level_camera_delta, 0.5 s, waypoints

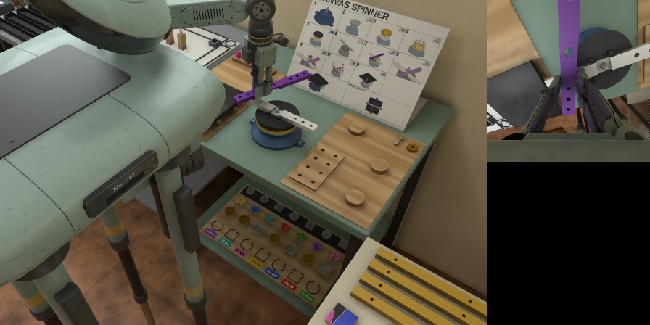R 35 711 1004, -1 100 1, 51 1 -86, 25. Base. Camera 836, -1 71 70, 100 1 0

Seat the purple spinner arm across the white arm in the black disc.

R520501418499460500489 B500500500
